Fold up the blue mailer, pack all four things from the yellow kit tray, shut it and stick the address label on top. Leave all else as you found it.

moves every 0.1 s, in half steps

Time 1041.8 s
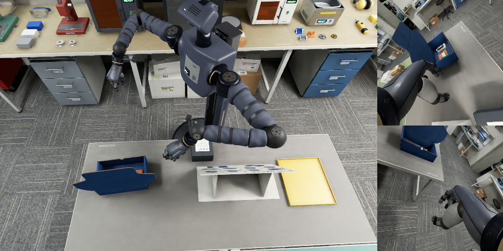C556 R395749489500600500459500409025t515519624i515575626m506544574r490540566l479539560e420698590 L482751377500600500597500524054t515488625i523419626m507418625r490460566l478461559e585695369

R500488500e500488500 L500488500e501486501
R500472500e500472500 L500472500e501470501
R500458500e500458500 L500458500e501458501
R501454501e500454500 L501452501e501454501
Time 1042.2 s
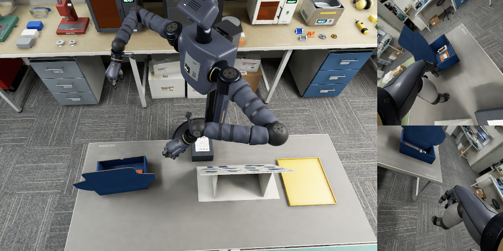C556 R395742489500600500459500409025t515519624i515575626m506544574r490540566l479539560e420693590 L482744377500600500597500524054t515488625i523419626m507418625r490460566l478461559e585690369

R501456501e500454500 L500456500e500454500
R500468500e500464500 L500466500e500464500
R500484500e500482500 L500484500e500482500
hold
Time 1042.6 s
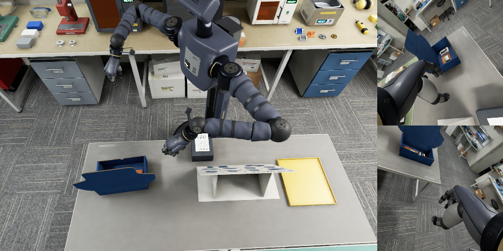C556 R395736489500600500459500409025t515519624i515575626m506544574r490540566l479539560e420686590 L482739377500600500597500524054t515488625i523419626m507418625r490460566l478461559e585683369

hold
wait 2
B500500497
B500500489
B500500476
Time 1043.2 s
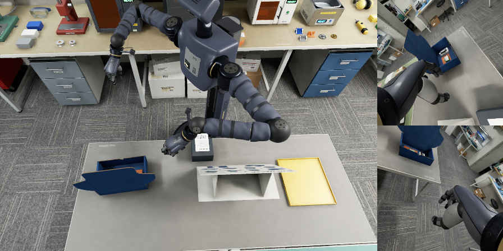C556 R395736491500600500458500409025t515519624i515575626m506544574r490540566l479539560e421686591 L481738377500600500597500523054t515488625i523419626m507418625r490460566l478461559e583683368

L499500501 B500500462
B500500449
R498500504 L497500503 B500500439
B500500432
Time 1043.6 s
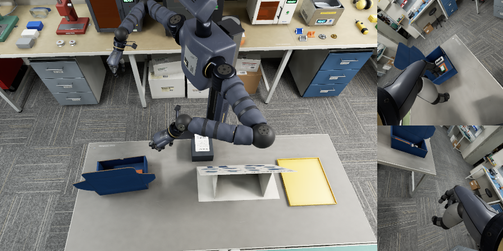C556 R395736509500600500445500416025t515519624i515575626m506544574r490540566l479539560e435686605 L464739385500600500600500509054t515488625i523419626m507418625r490460566l478461559e565683361

L499498501 B500500427
B500500424
R501500501 B500500424
B500500426
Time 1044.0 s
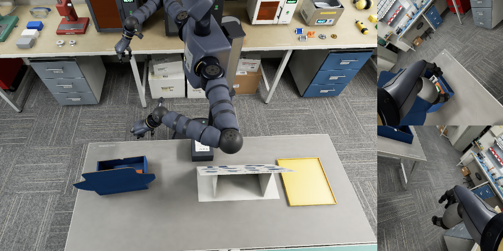C556 R401736538500600500428500430025t515519624i515575626m506544574r490540566l479539560e462686623 L441738402500600500599500487054t515488625i523419626m507418625r490460566l478461559e533683356

B500500431
B500500439
L501500499 B500500449
R500500497 B500500460
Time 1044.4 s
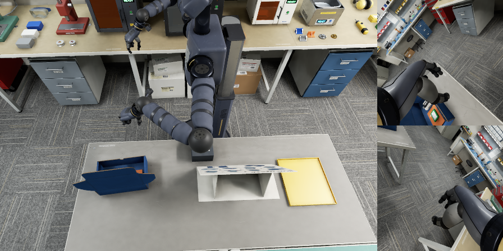C556 R411736561500600500417500445025t515519624i515575626m506544574r490540566l479539560e486686632 L424738419500600500595500469054t515488625i523419626m507418625r490460566l478461559e507683357

B500500473
B500500487
R499498496 L502500496 B502500497
B509500501
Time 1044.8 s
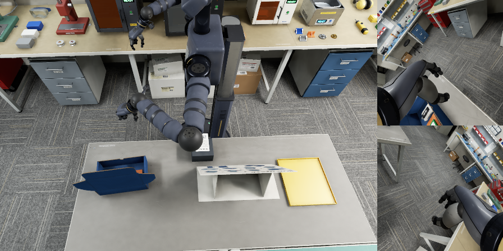C556 R414736567500600500414500449025t515519624i515575626m506544574r490540566l479539560e493686634 L421738424500600500593500464054t515488625i523419626m507418625r490460566l478461559e500683359

B517500501
B525500501
B533500501
B541500501
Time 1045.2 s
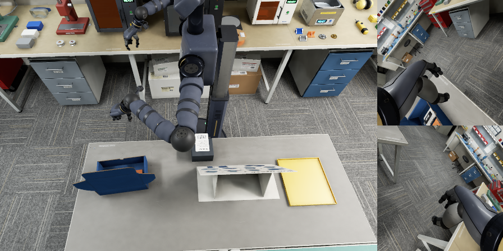C556 R404736566500600500414500449025t515519624i515575626m506544574r490540566l479539560e482686634 L411738424500600500593500464054t515488625i523419626m507418625r490460566l478461559e490683358

B548500500
B553500500
L497502500 B558500500
B563500501
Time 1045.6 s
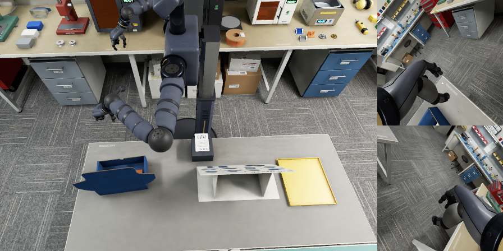C556 R382736566500600500414500449025t515519624i515575626m506544574r490540566l479539560e460686634 L389738424500600500593500464054t515488625i523419626m507418625r490460566l478461559e468683358

B567500501
B570500500
B572500500
B572500500
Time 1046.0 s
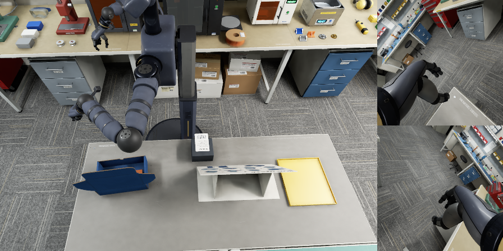C556 R352736565500600500414500449025t515519624i515575626m506544574r490540566l479539560e430686633 L359738423500600500593500464054t515488625i523419626m507418625r490460566l478461559e438683358

B572500500
B571500500
B569500501
B565500501
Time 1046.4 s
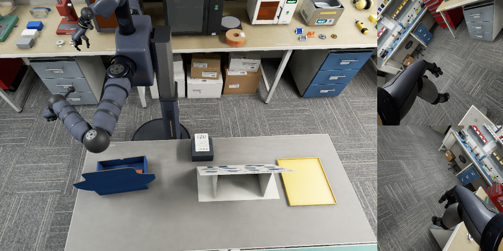C556 R321736565500600500414500449025t515519624i515575626m506544574r490540566l479539560e399686633 L328738423500600500593500464054t515488625i523419626m507418625r490460566l478461559e408683357

B561500500
B557500500
B552500500
B545500500
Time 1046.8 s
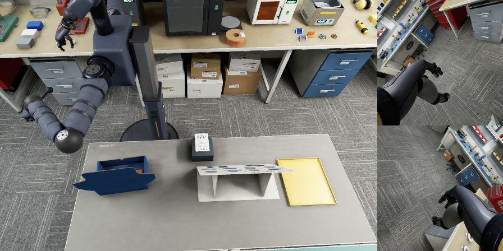C556 R296736564500600500414500449025t515519624i515575626m506544574r490540566l479539560e374686633 L303739422500600500593500464054t515488625i523419626m507418625r490460566l478461559e384683357

B538500500
B530500500
B522500500
B514500500
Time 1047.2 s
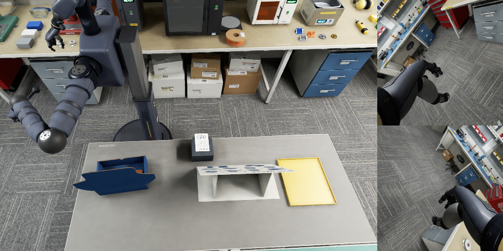C556 R283736564500600500414500449025t515519624i515575626m506544574r490540566l479539560e361686633 L291739422501600500593499464054t515488625i523419626m507418625r490460566l478461559e370683357

B507500500
B502500503
B500500508
B499500515
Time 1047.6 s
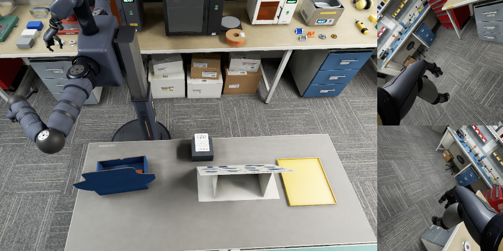C556 R280736563500600500415500448025t515519624i515575626m506544574r490540566l479539560e358686632 L289738421500600500594500465054t515488625i523419626m507418625r490460566l478461559e369683357

B499500522
R499500499 B500500529
R499500499 L501500499 B500500535
B500500541
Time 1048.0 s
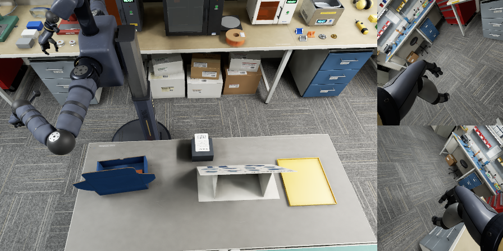C556 R275736554500600500419500441025t515519624i515575626m506544574r490540566l479539560e347686629 L296738413500600500596500473054t515488625i523419626m507418625r490460566l478461559e381683355

L501500499 B500500547
R501500499 B500500552
B500500557
L501500499 B500500562
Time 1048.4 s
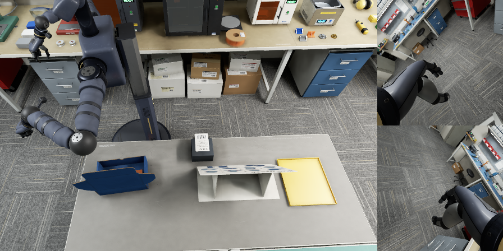C556 R268736535500600500429500430025t515519624i515575626m506544574r490540566l479539560e327686620 L309738399500600500599500488054t515488625i523419626m507418625r490460566l478461559e403683355

B500500567
B500500571
R500498497 B500500574
B500500578
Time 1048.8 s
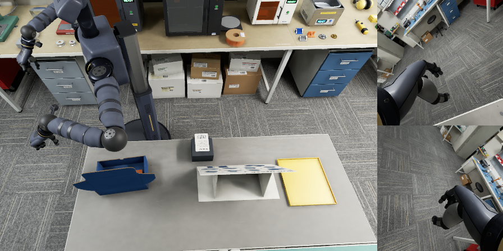C556 R262736508500600500445500416025t515519624i515575626m506544574r490540566l479539560e302686603 L332738383500600500600500509054t515488625i523419626m507418625r490460566l478461559e432683360

B500500581
B500500583
B500500584
B500500585
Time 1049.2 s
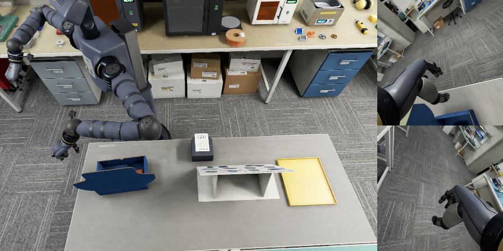C556 R263736475500600500467500406025t515519624i515575626m506544574r490540566l479539560e279686578 L361738371500600500595500533054t515488625i523419626m507418625r490460566l478461559e464683373

B500500586
B500500587
B500500586
L503500500 B500500585
